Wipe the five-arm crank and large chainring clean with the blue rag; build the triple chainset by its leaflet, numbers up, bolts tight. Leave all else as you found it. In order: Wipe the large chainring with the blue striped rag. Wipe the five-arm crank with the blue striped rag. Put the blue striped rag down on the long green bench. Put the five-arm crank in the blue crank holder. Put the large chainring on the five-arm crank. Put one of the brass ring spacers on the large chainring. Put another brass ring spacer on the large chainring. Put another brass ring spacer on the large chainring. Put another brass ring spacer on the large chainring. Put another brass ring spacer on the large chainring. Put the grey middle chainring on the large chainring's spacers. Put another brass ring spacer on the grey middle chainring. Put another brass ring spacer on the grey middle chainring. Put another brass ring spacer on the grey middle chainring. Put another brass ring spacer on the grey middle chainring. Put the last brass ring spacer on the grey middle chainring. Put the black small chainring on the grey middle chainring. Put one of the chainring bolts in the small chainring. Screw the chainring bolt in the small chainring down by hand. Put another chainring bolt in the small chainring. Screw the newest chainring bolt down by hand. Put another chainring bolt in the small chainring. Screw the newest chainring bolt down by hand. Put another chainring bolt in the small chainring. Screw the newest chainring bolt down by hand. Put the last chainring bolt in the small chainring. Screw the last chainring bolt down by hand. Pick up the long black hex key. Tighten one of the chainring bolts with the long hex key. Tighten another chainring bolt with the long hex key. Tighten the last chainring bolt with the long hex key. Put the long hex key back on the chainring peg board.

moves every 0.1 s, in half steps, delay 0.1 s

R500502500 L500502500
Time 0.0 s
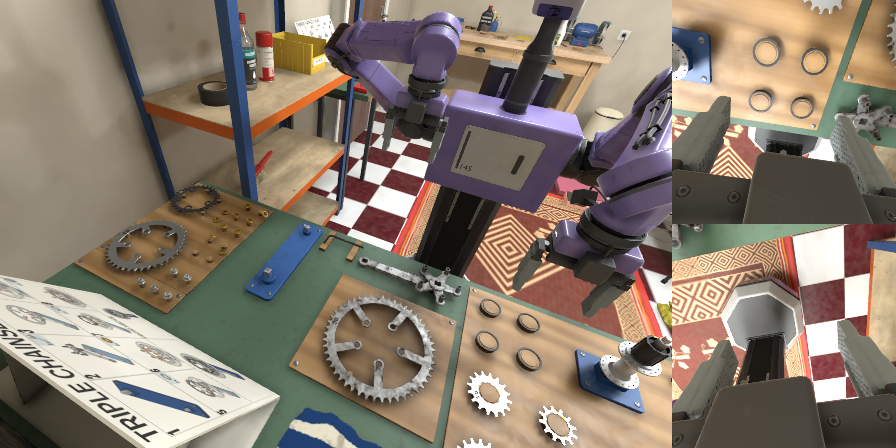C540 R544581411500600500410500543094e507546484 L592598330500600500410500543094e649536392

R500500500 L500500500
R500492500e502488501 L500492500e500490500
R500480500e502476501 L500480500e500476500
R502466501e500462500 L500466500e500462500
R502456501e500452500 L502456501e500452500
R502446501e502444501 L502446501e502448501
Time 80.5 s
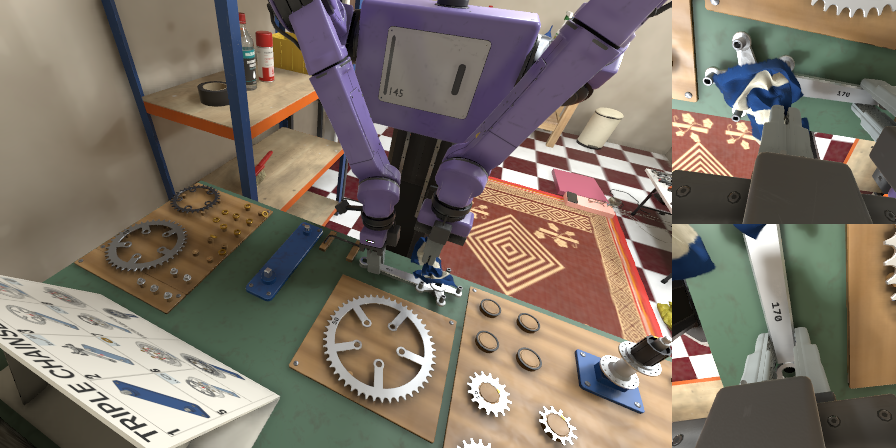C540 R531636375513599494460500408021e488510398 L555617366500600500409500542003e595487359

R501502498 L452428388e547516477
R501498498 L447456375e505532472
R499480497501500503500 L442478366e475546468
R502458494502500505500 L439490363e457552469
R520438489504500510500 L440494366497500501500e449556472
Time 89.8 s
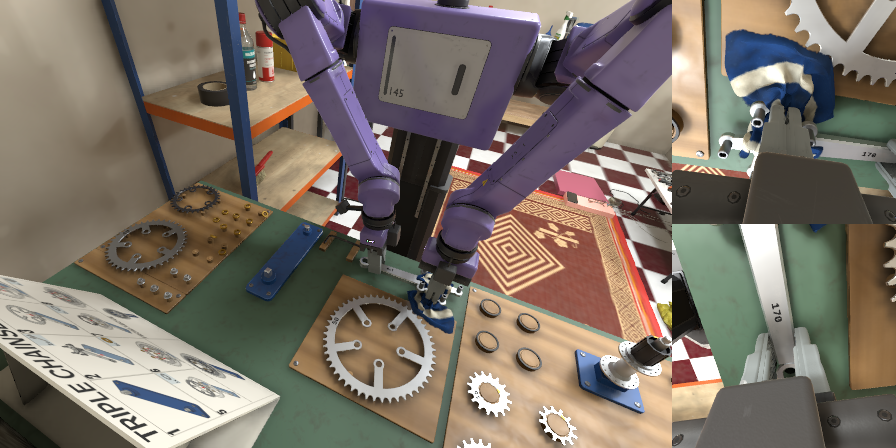C540 R532636375514599494460500408021e484513398 L559631354500600499410500543003e594500350

L488506502
L484506491
L484504480
L491504481
L496504490
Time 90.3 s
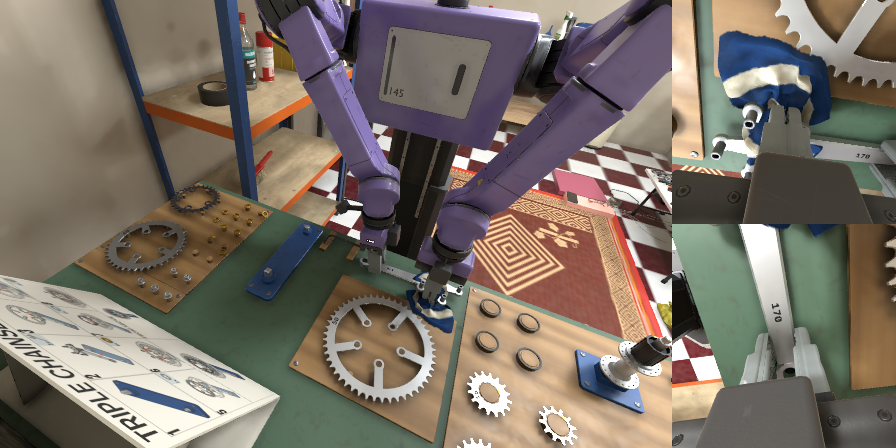C540 R532636375514599494460500408021e484513398 L556632353500600499410500543003e594501349

L507504509
L511502520
L513502521
L507502509
L499504493
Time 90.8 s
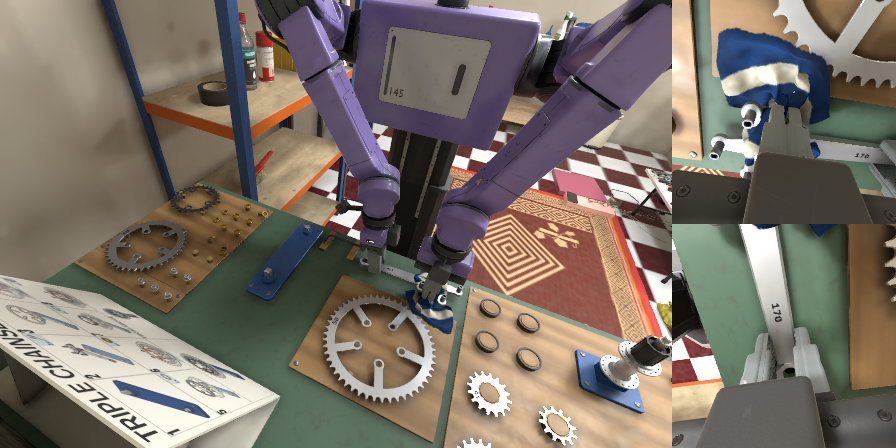C540 R532636375514599494460500408021e484513398 L557631354500600499410500543003e593500350

L493506480
L494506478
L498504488
L506502507e487498505
L511502520
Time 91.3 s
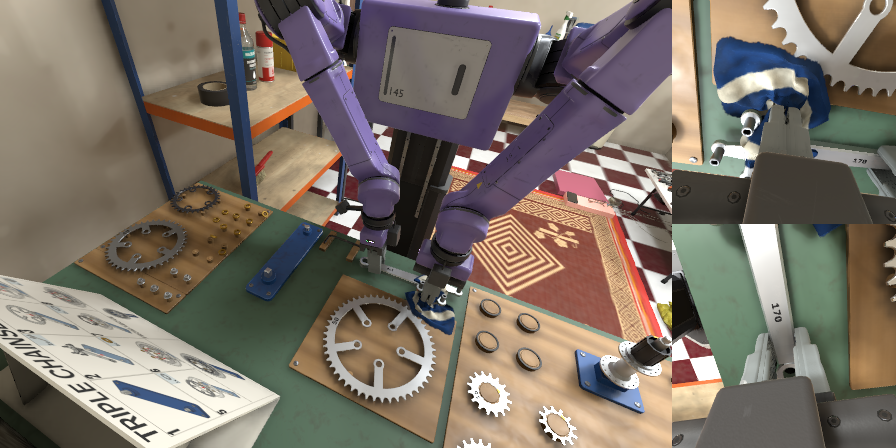C540 R532636375514599494460500408021e484513398 L556632352500600500410500543003e594501349

L511502520
L507502509
L499504493
L494506478
L494506478
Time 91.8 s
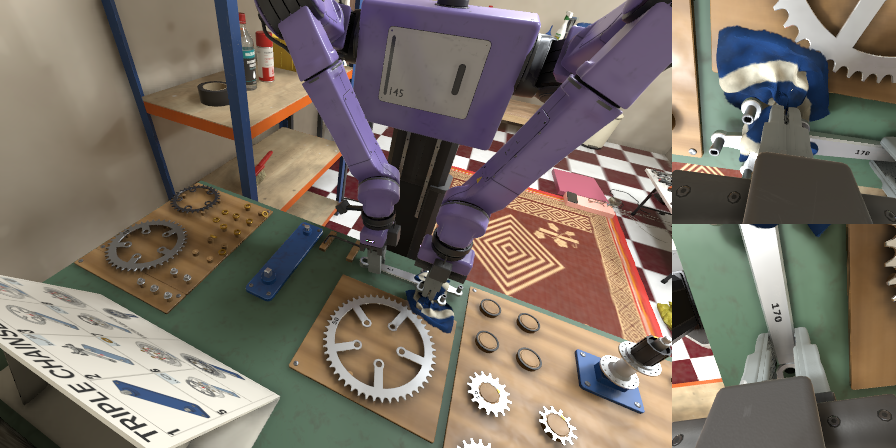C540 R532636375514599494460500409021e484513398 L557631355500600499410500543003e593500350

L498504488
L506502507
L511502520
L511502520
L507502509
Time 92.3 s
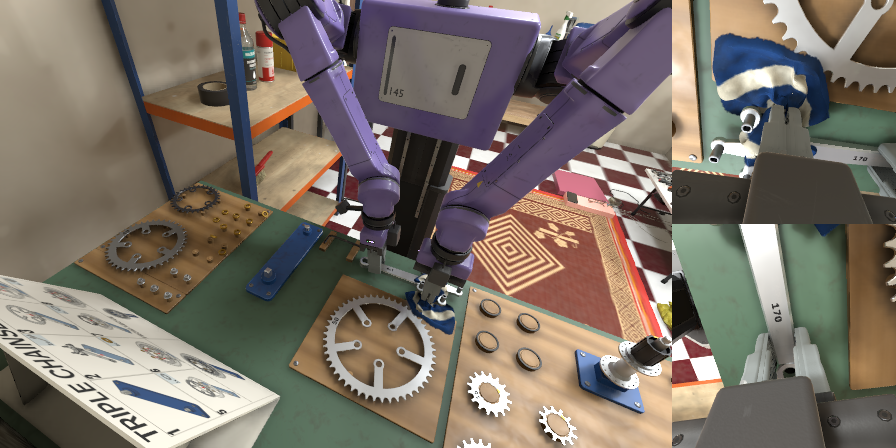C540 R532636375514599494460500408021e484513398 L556632353500600499410500543003e594501350

L499504493
L494506478
L494506478
L498504488
L505502509
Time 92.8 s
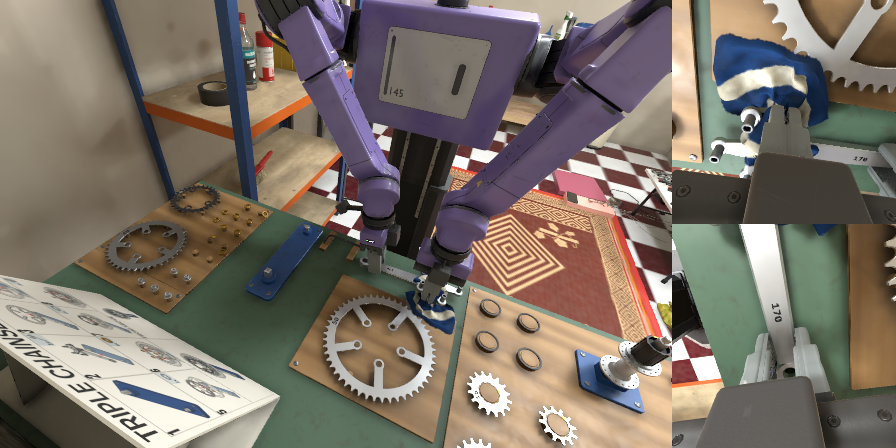C540 R532636375514599494460500408021e484513398 L556632352500600499410500543003e594501349

L511502520e475490513
L511502520
hold
L505504498
L502506490
